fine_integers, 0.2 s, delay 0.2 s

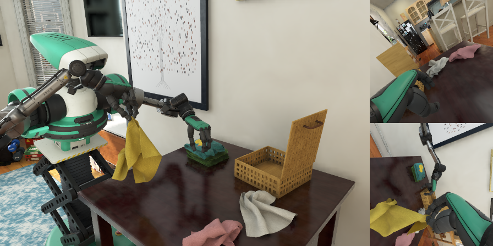R 522 -45 1074, 55 8 -83, -14 99 1, 0, tips 17 41 123, 24 57 125, 6 54 124, -10 43 56, -22 42 51. L 594 224 887, 21 -14 -97, -98 2 -21, 39, tips 14 -20 125, 23 -74 126, 6 -74 125, -10 -41 66, -21 -39 60. Camera 1264 -603 1352, -63 71 -32, 75 66 -3
52225,-4537,107447,-1703,25440,668,0,1694,4132,12265,2381,5687,12509,589,5384,12395,-1000,4327,5582,-2180,4185,5121,59406,22393,88723,-21279,22091,-3821,3919,1444,-1986,12472,2325,-7380,12570,626,-7429,12517,-976,-4063,6596,-2108,-3875,5982

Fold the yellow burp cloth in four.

51074,-4981,108386,-4260,24245,1681,0,1681,5261,11841,2210,4913,12213,611,4947,12199,-1013,4357,5563,-2142,4183,5119,62168,23239,89507,-20374,21745,-3863,3896,1457,-1961,12473,2322,-7387,12568,622,-7389,12513,-979,-4064,6565,-2081,-3867,5985
